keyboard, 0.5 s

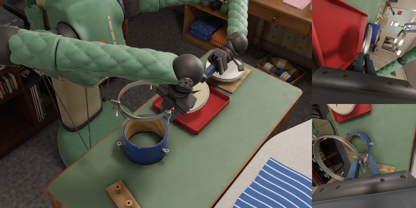R 46 812 758, -20 97 17, 74 26 -62, 28. L 198 952 1082, -69 37 -62, -27 -93 -25, 7. Base. Camera 1926, 1 71 70, 100 -1 0

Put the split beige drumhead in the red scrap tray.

R> x27 L> a4 f17 s1 x7
